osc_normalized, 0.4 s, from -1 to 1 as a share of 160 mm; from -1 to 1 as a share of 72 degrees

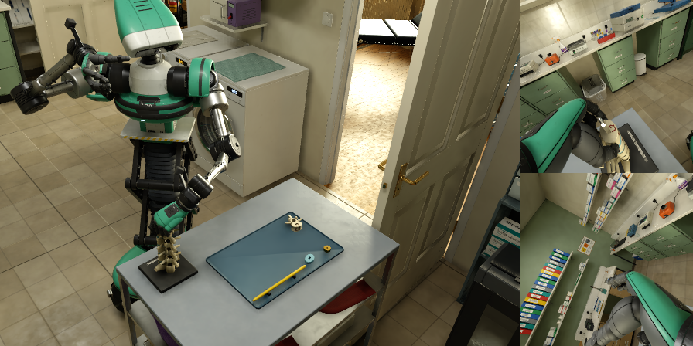R 512 45 701, 27 96 10, 94 -24 -24, 96, tips 15 -12 123, 21 106 124, 4 106 125, -13 107 122, -28 104 102. L 578 152 183, -23 -20 -95, -64 77 -1, 23, tips 17 -19 124, 16 -71 125, 7 -45 63, -10 -43 56, -22 -42 51. Base. Camera 1694 485 1190, -83 -2 -56, -5 100 5

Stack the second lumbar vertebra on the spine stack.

[0.000, 0.000, 0.000, 0.000, 0.000, 0.000, -1.00, 0.000, 0.000, 0.000, 0.000, 0.000, 0.000, 0.000, 0.000, 0.000, 0.000, 0.000, 0.000, 0.000, 0.000, 0.000, 0.000, 0.003, 0.018, 0.000, 0.000, 0.000, 0.78, -0.010, 0.182, 0.050, -0.019, -0.181, 0.058, 0.000, 0.000, 0.000, 0.000, 0.000, 0.000, 0.000, 0.000, 0.000, 0.000, 0.000, 0.000]
